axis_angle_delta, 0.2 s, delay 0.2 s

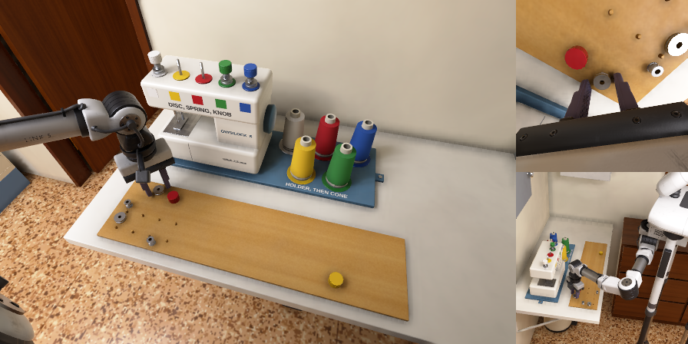R 566 257 27, 0 0 -100, -91 42 0, 36. Base. Camera 342 -194 588, 54 37 -76, 55 -83 -1

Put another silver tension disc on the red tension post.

position: 0.0 0.0 -0.8; rotation: -0.22 0.95 -0.24 0.3; gripper: 3.0
base: 0.0 0.0 0.0
